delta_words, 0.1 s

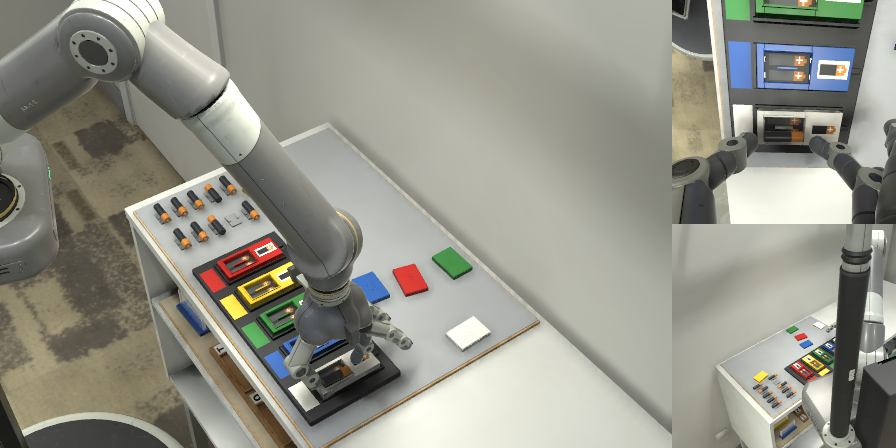R -27 1177 912, 3 100 2, 84 -3 55, 59, tips 0 -42 176, 30 114 166, 0 40 178, -30 113 166. Base. Camera 1248, -2 69 72, 100 2 0

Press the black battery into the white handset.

R left 21 up 6 near 16 tipaway 0 close 2t500501500i500508494m500499500r500508494 B500500500
